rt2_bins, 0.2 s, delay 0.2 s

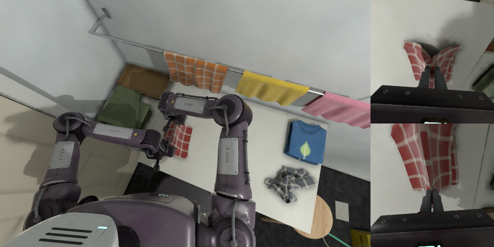R 491 -24 105, 0 0 -100, 31 95 0, 4. L 351 15 106, 26 -8 -96, 30 95 0, 11. Base. Camera 192 -157 988, 32 10 -94, 4 -100 -9

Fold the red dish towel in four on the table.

0 123 119 139 128 128 112 255 126 124 138 128 128 112 241 128 128 128
